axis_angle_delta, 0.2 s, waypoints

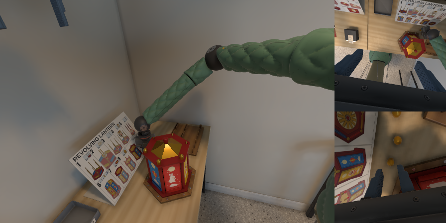R 779 -396 66, 0 0 -100, -85 -52 0, 31. L 737 -65 746, 0 0 -100, 0 -100 0, 110. Base. Camera 350 162 710, 39 -79 -48, -92 -39 -9

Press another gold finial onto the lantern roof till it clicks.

right position: 0.0 0.1 -4.8; rotation: -0.24 -0.69 0.68 0.4
left position: 0.1 0.0 0.0; rotation: -0.89 -0.23 -0.38 0.1
base: 0.0 0.0 0.0
